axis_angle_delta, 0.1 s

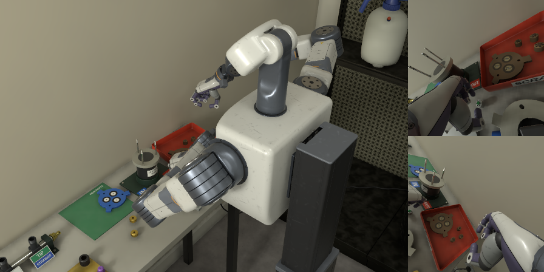R 528 -320 183, 0 0 -100, 90 43 0, 15, tips 17 26 106, 17 68 108, 6 44 74, -10 40 66, -21 39 59. L 459 -107 21, 0 0 -100, -96 -27 0, 17, tips 17 -24 106, 17 -69 108, 7 -43 74, -10 -40 66, -22 -40 59. Base. Camera -473 859 1227, 52 -60 -61, -76 -65 -1

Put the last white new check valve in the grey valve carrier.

right position: 0.0 0.0 0.0; gripper: 1.5; thumb: 0.0 -0.1 0.0; index: 0.0 0.1 0.0; middle: 0.0 0.0 0.0; ring: 0.0 0.0 0.0; little: 0.1 0.0 0.0
left position: 0.1 0.1 -1.5; rotation: 0.08 -0.90 0.42 0.1; gripper: 1.7; thumb: 0.0 0.0 0.0; index: 0.0 -0.1 0.0; middle: 0.0 0.0 -0.1; ring: 0.0 0.0 0.0; little: 0.0 0.0 0.0
